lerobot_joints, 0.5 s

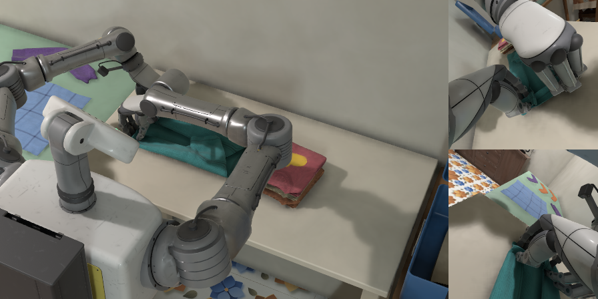R joints 84 17 -80 87 86 -44 -3, 585 220 819, 0 3 -100, 3 100 3, 11, tips 16 36 134, 25 64 136, 6 63 135, -11 63 131. L joints 61 52 -52 82 109 -72 -57, 686 216 819, 0 -4 -100, 3 100 -4, 12, tips 16 -36 135, 25 -63 136, 6 -65 135, -11 -63 132. Torso joints 606. Base. Camera -679 -626 2219, 66 30 -69, 43 -90 2
{"right_j1.pos": 83.9, "right_j2.pos": 17.2, "right_j3.pos": -79.8, "right_j4.pos": 87.0, "right_j5.pos": 86.2, "right_j6.pos": -44.1, "right_j7.pos": -3.2, "right_grip.pos": 11, "right_thumb_x.pos": 16.1, "right_thumb_y.pos": 35.9, "right_thumb_z.pos": 134.2, "right_index_x.pos": 25.2, "right_index_y.pos": 63.6, "right_index_z.pos": 135.9, "right_middle_x.pos": 6.4, "right_middle_y.pos": 63.2, "right_middle_z.pos": 135.4, "right_ring_x.pos": -11.5, "right_ring_y.pos": 63.5, "right_ring_z.pos": 131.2, "left_j1.pos": 61.5, "left_j2.pos": 52.2, "left_j3.pos": -51.6, "left_j4.pos": 82.0, "left_j5.pos": 109.4, "left_j6.pos": -72.5, "left_j7.pos": -57.3, "left_grip.pos": 12, "left_thumb_x.pos": 16.0, "left_thumb_y.pos": -35.5, "left_thumb_z.pos": 134.7, "left_index_x.pos": 25.0, "left_index_y.pos": -62.9, "left_index_z.pos": 136.0, "left_middle_x.pos": 6.5, "left_middle_y.pos": -64.6, "left_middle_z.pos": 135.4, "left_ring_x.pos": -11.1, "left_ring_y.pos": -62.7, "left_ring_z.pos": 131.6, "t1.pos": 606.3, "forward.pos": 0.0, "left.pos": 0.0, "turn_left.pos": 0.0}

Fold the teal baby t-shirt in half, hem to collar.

{"right_j1.pos": 83.5, "right_j2.pos": 18.0, "right_j3.pos": -80.0, "right_j4.pos": 87.8, "right_j5.pos": 86.0, "right_j6.pos": -44.1, "right_j7.pos": -3.3, "right_grip.pos": 0, "right_thumb_x.pos": 17.4, "right_thumb_y.pos": 43.3, "right_thumb_z.pos": 134.6, "right_index_x.pos": 24.6, "right_index_y.pos": 54.7, "right_index_z.pos": 135.3, "right_middle_x.pos": 6.5, "right_middle_y.pos": 53.7, "right_middle_z.pos": 135.0, "right_ring_x.pos": -11.5, "right_ring_y.pos": 53.8, "right_ring_z.pos": 131.3, "left_j1.pos": 61.5, "left_j2.pos": 51.6, "left_j3.pos": -51.8, "left_j4.pos": 82.1, "left_j5.pos": 109.0, "left_j6.pos": -72.2, "left_j7.pos": -56.9, "left_grip.pos": 0, "left_thumb_x.pos": 17.2, "left_thumb_y.pos": -44.0, "left_thumb_z.pos": 134.5, "left_index_x.pos": 25.2, "left_index_y.pos": -50.4, "left_index_z.pos": 134.5, "left_middle_x.pos": 6.5, "left_middle_y.pos": -54.6, "left_middle_z.pos": 135.7, "left_ring_x.pos": -11.1, "left_ring_y.pos": -51.5, "left_ring_z.pos": 131.7, "t1.pos": 605.8, "forward.pos": 0.0, "left.pos": 0.0, "turn_left.pos": 0.0}
